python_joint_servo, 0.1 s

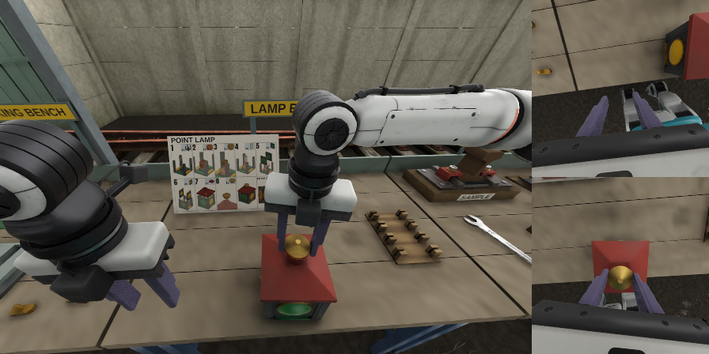R joints 107 36 -92 121 106 -90 103, 347 -108 212, 1 0 -100, -30 -95 0, 52. L joints 108 47 -89 135 108 -91 83, 293 155 209, 0 0 -100, -9 -100 0, 54. Torso joints 382. Base. Head -9 37. Camera 154 -13 545, 79 -12 -60, -15 -99 0
right.servo_j([1.876, 0.621, -1.605, 2.110, 1.853, -1.566, 1.793])
right.gripper.move(0.052)
left.servo_j([1.879, 0.814, -1.559, 2.350, 1.890, -1.594, 1.452])
left.gripper.move(0.054)
torso.move(0.382)
base.move(0.000, 0.000, 0.000)
head.move(-0.151, 0.650)

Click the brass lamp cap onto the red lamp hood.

right.servo_j([1.851, 0.622, -1.625, 2.115, 1.824, -1.546, 1.793])
right.gripper.move(0.042)
left.servo_j([1.879, 0.813, -1.559, 2.344, 1.891, -1.596, 1.446])
torso.move(0.381)
head.move(-0.152, 0.651)
